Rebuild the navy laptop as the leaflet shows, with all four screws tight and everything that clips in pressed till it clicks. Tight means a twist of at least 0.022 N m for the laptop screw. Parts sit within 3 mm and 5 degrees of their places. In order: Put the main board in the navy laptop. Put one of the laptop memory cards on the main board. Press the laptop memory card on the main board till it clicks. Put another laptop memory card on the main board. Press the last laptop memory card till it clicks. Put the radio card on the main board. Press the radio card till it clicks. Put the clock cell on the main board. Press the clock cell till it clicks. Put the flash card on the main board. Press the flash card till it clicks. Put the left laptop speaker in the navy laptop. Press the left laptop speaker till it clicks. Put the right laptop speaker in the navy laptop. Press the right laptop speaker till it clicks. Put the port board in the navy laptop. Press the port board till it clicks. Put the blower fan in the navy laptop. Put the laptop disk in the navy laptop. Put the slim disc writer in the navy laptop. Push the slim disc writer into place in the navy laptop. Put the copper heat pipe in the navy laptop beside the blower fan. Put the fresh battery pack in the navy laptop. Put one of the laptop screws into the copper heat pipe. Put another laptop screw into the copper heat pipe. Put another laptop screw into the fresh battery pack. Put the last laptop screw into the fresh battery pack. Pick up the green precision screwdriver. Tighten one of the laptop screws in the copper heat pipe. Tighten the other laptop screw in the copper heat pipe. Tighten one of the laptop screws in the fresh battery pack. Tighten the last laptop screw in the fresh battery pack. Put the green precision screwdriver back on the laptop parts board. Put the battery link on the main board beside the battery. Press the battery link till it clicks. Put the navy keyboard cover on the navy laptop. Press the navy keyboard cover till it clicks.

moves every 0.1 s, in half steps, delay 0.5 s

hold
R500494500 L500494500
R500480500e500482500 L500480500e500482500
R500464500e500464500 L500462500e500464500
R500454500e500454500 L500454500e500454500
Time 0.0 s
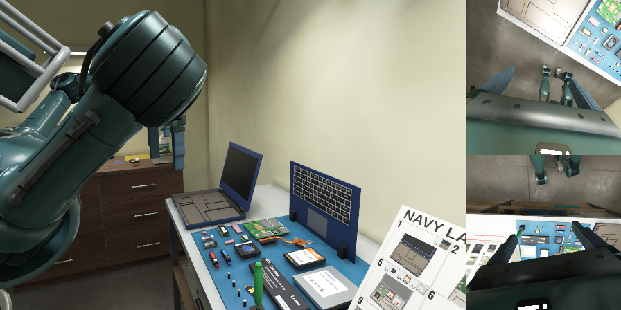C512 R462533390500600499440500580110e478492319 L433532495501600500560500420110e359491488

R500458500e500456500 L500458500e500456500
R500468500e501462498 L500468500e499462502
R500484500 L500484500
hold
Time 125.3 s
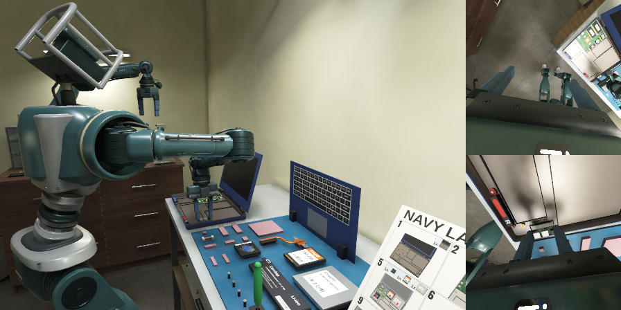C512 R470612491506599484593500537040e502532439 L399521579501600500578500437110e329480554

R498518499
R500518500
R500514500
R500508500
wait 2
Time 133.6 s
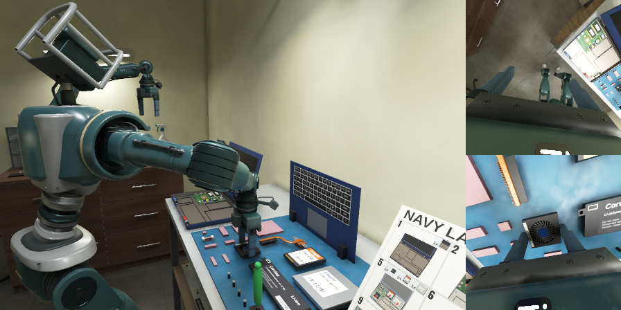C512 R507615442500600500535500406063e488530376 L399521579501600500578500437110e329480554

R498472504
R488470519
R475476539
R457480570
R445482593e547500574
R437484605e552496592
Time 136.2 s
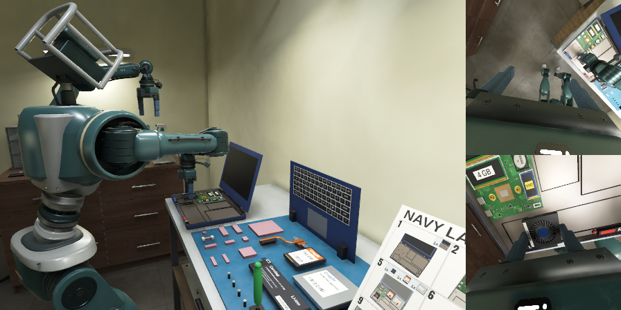C512 R445609544500600499536499407063e479537479 L399521579501600501578500437110e329480554

hold
hold
hold
hold
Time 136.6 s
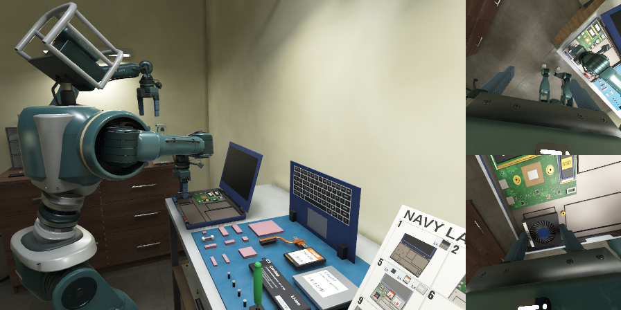C512 R440614553500600500537500407063e469541486 L399521579501600500578500437110e329480554

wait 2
R502508501498500499500
R504516502
R502520501
R502516501
R500510500
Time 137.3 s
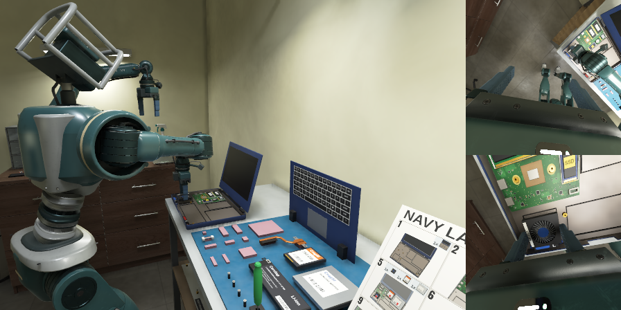C512 R440614553500600500537500407063e469541486 L399521579501600500578500437110e329480554

hold
hold
hold
hold
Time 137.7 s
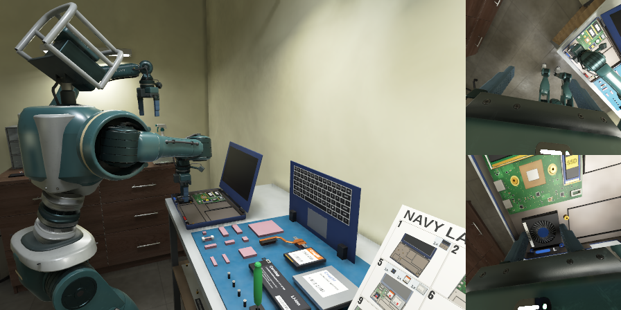C512 R440618553500600500537499407063e468543486 L399521579501600500578500437110e329480554

hold
hold
R501504498500500500510
R501502498500500500507
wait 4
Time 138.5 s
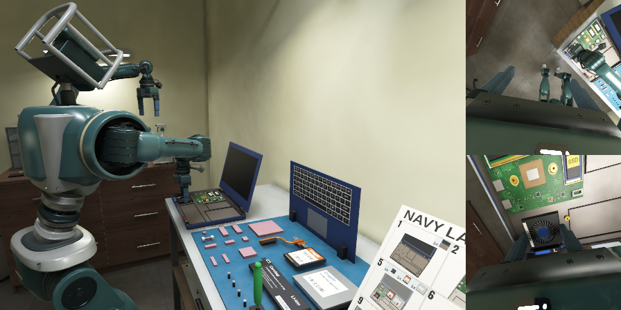C512 R440618553500600500537500407067e468543486 L399521579501600500578500437110e329480554

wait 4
R500484500
R504470497
R518468482
R535476462
R558480435501500498500
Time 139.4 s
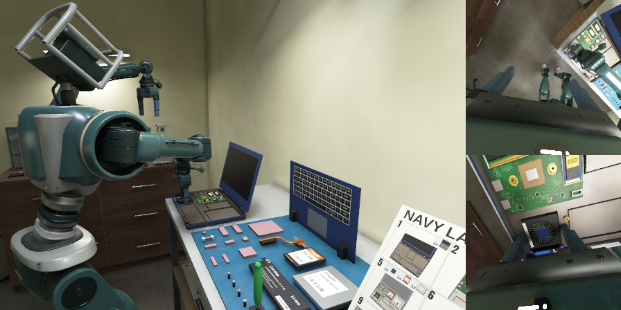C512 R440618553500600500537500407070e468543486 L399521579501600500578500437110e329480554

R574478417500500496500
R584480406500500496500
R587482405502500496508e576470404
R588486404502502496500
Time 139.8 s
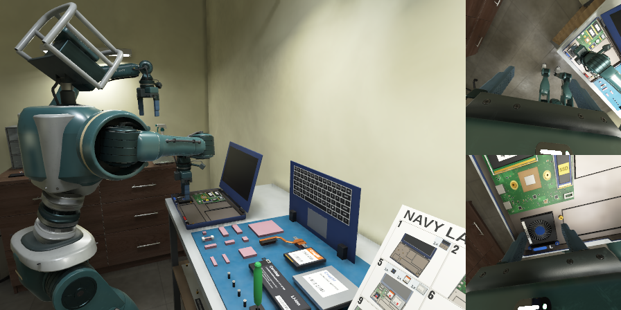C512 R444613549500600500537500407070e474540483 L399521579501600500578500437110e329480554

R585486405500502496500
R586492403
R587496405500500496500
R586500403
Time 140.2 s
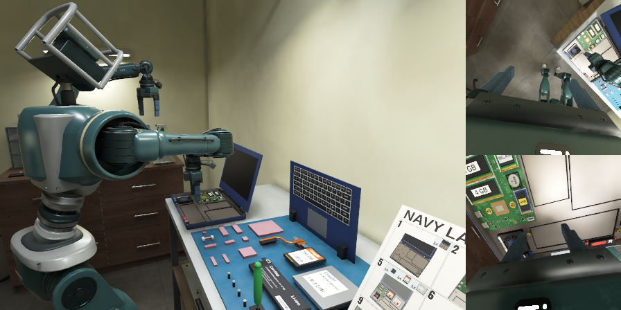C512 R460608531503600501537500407071e491535465 L399521579501600500578500437110e329480554

R586500403500500496500
R586500403500500496500e510488388
R586500403500500496500e501490390
R585500405502500496500e493496393
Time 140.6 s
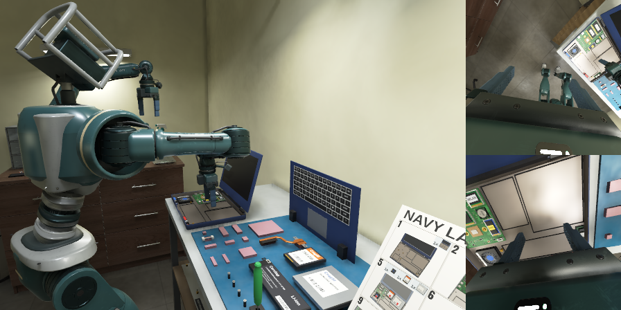C512 R478606511506600502536500407078e501531442 L399521579501600500578500437110e329480554

R588500404502502496500e485496393
R588500404500502496500
R586500403500500496500
R585500405500500496500
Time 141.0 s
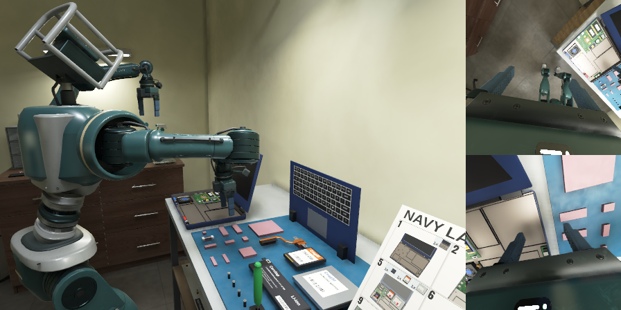C512 R496606490508600503536500407078e504529418 L399521579501600500578500437110e329480554

R586500403500502496500
R586500403500502496500
R586500403502500496500
R586498403503500495500
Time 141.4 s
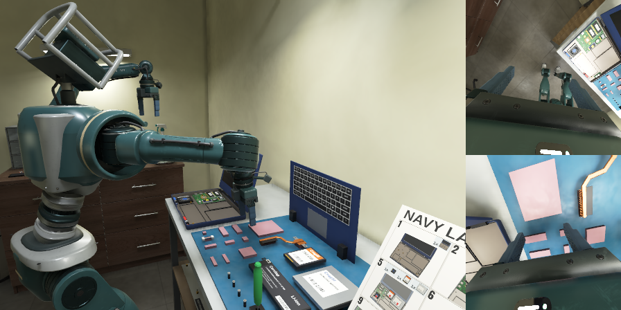C512 R514606470511599504536500407078e499529397 L399521579501600500578500437110e329480554

R584500404
R571500420500500496500
R557502437
R533512463
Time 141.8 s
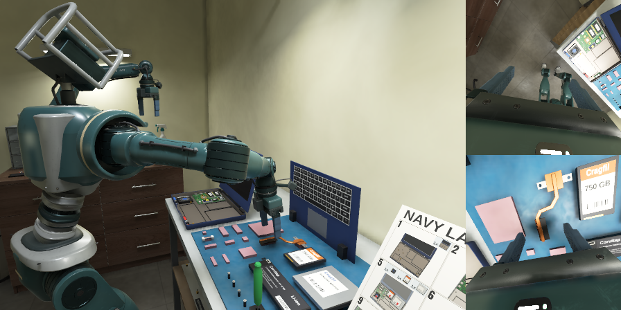C512 R532606450513599505535500406078e493530383 L399521579501600500578500437110e329480554

R513520484
R503516499
hold
hold
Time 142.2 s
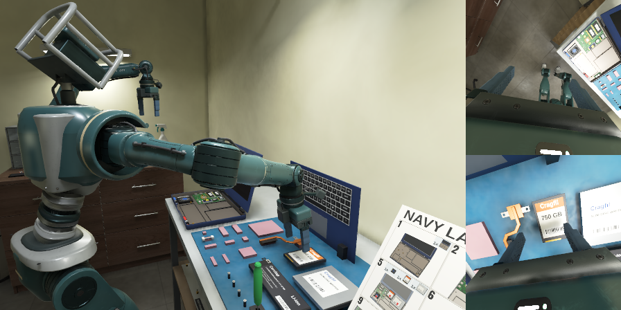C512 R547606433516599506535500406078e489530377 L399521579501600500578500437110e329480554

hold
hold
hold
hold
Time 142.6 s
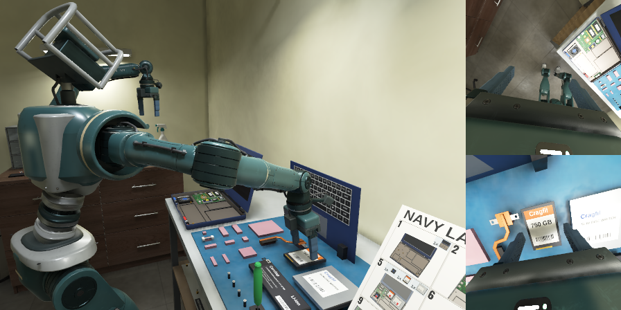C512 R549609431516599506535500406078e490530378 L399521579501600500578500437110e329480554

R499512502
R500522504
R501526503
R500522500
R498514499
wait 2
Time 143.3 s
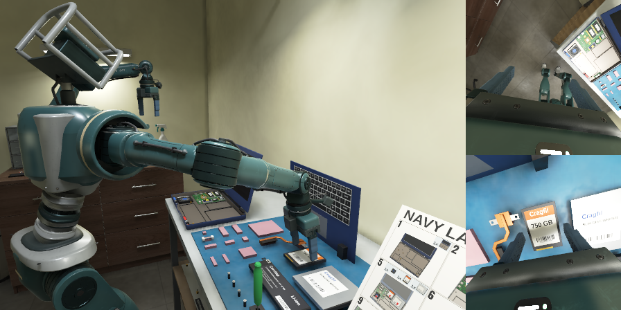C512 R549611431516599506535500406078e490530379 L399521579501600500578500437110e329480554

R500500500500500500477
hold
hold
hold
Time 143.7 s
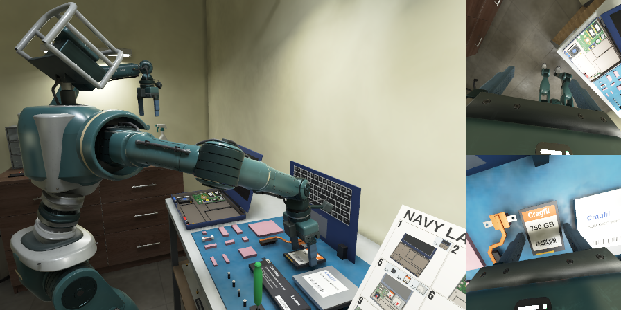C512 R549614431516599506535500406078e491531380 L399521579501600500578500437110e329480554

hold
hold
R500486500
R496472503
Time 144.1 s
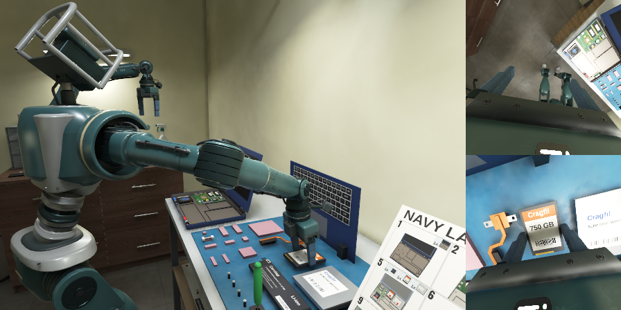C512 R549614431516599506535500406069e491531380 L399521579501600500578500437110e329480554

R483468516
R462474530
R436480550500498500500
R414482566
R406484577
R406486582
